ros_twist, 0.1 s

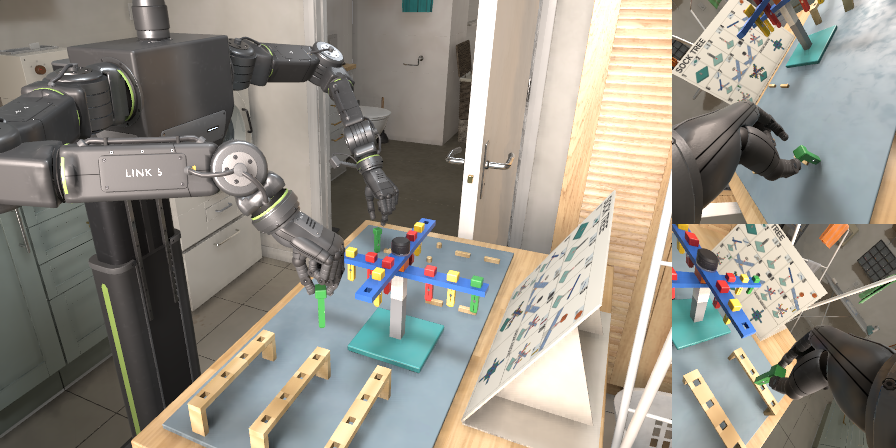R 554 -266 1087, -1 0 -100, 94 35 -1, 5, tips 13 26 104, 13 51 105, 6 38 53, -8 35 48, -18 35 43. L 417 270 942, 0 0 -100, -85 52 0, 18, tips 12 -18 104, 13 -60 105, 6 -37 62, -8 -34 55, -18 -33 50. Base. Camera 860 -811 1476, -41 80 -43, 89 45 -2

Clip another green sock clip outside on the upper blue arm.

right_twist: {linear: {x: 0.046, y: 0.081, z: 0.058}, angular: {x: -0.01, y: 0.03, z: -0.68}}
right_gripper: {position: 0.000}
right_thumb: {thumb_x: 0.000, thumb_y: 0.000, thumb_z: 0.000}
right_index: {index_x: 0.000, index_y: 0.000, index_z: 0.000}
right_middle: {middle_x: 0.000, middle_y: 0.000, middle_z: 0.000}
right_ring: {ring_x: 0.000, ring_y: 0.000, ring_z: 0.000}
right_little: {little_x: 0.000, little_y: 0.000, little_z: 0.000}
left_twist: {linear: {x: 0.000, y: 0.000, z: 0.000}, angular: {x: 0.00, y: 0.00, z: 0.00}}
left_gripper: {position: 0.018}
left_thumb: {thumb_x: 0.000, thumb_y: 0.000, thumb_z: 0.000}
left_index: {index_x: 0.000, index_y: 0.000, index_z: 0.000}
left_middle: {middle_x: 0.000, middle_y: 0.000, middle_z: 0.000}
left_ring: {ring_x: 0.000, ring_y: 0.000, ring_z: 0.000}
left_little: {little_x: 0.000, little_y: 0.000, little_z: 0.000}
cmd_vel: {linear: {x: 0.000, y: 0.000}, angular: {z: 0.00}}
